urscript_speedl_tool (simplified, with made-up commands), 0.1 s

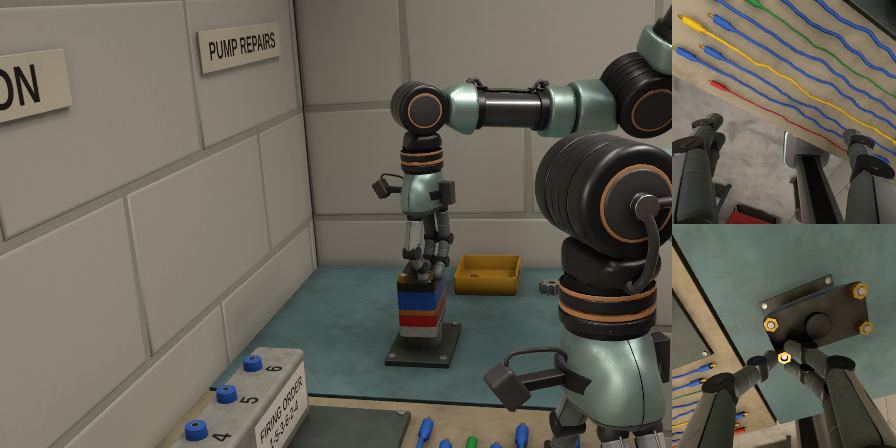R 104 379 1111, 1 100 0, 55 0 83, 5, tips 0 -14 145, 12 8 147, -12 7 147. L 158 358 486, 0 100 0, -18 0 98, 126, tips 0 75 145, 12 -74 147, -12 -74 147. Base. Camera 521, -2 26 97, 100 8 0

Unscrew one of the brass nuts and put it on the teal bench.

right: speedl(in_tool([-0.004, 0.004, 0.000, -0.01, 0.00, -2.03]), a=5)
right: rq_move(255)
right: set_thumb([0.000, 0.030, -0.011])
right: set_index([0.000, -0.022, -0.011])
right: set_middle([0.000, -0.028, -0.012])
left: speedl(in_tool([0.000, 0.000, 0.000, 0.00, 0.00, 0.00]), a=5)
left: rq_move(0)
left: set_thumb([0.000, 0.000, 0.000])
left: set_index([0.000, 0.000, 0.000])
left: set_middle([0.000, 0.000, 0.000])
set_base([0.000, 0.000, 0.00])
